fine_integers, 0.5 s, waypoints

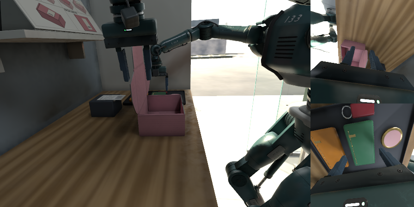R 579 -286 62, -1 0 -100, -100 -7 1, 97. L 554 261 232, -2 -21 -98, 100 5 -3, 44. Base. Camera 453 685 303, 14 -94 -32, -99 -13 -5
57893,-28551,6182,22924,-21379,-154,9674,55448,26119,23231,20688,21711,-2481,4361,0,0,0

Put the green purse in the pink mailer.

57672,-29472,4067,22172,-22164,-154,9974,55374,26081,23258,20690,21711,-2481,4361,-5,-1,0
